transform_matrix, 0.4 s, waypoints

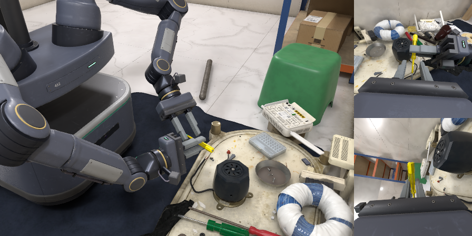R 538 56 224, 50 87 0, 22 -13 -97, 13. L 493 81 225, 71 -41 -57, -50 -87 0, 35. Camera 784 -571 790, -37 72 -58, 89 46 0
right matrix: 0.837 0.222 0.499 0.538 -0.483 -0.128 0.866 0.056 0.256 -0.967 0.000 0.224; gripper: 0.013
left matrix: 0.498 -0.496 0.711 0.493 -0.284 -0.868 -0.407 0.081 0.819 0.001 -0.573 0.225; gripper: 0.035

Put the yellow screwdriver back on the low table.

right matrix: 0.837 0.223 0.500 0.538 -0.483 -0.128 0.866 0.056 0.257 -0.967 0.001 0.224; gripper: 0.000
left matrix: 0.498 -0.497 0.710 0.497 -0.290 -0.868 -0.404 0.078 0.817 -0.005 -0.576 0.221; gripper: 0.000
